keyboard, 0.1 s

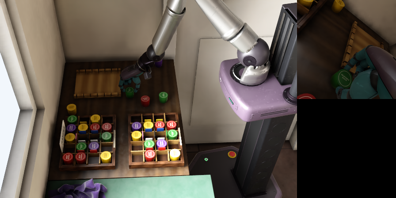R -82 1243 1255, 0 100 0, -100 0 5, 22, tips 15 21 124, 16 72 125, 7 44 70, -10 40 62, -21 39 56. Base. Camera 1287, 0 72 69, 100 0 0

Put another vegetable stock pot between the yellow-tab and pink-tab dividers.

> r11 s1 x15 middle 0 0 -1
